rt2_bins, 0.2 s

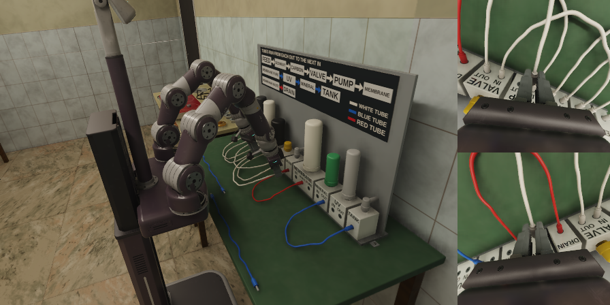R 484 -19 92, 31 10 -95, 20 97 16, 13. L 487 217 90, 30 -10 -95, -18 97 -16, 13. Base. Camera -30 -972 759, 27 85 -46, 94 -34 -9

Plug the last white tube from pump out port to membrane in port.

0 145 125 112 131 128 150 255 143 117 113 125 129 107 255 128 128 128
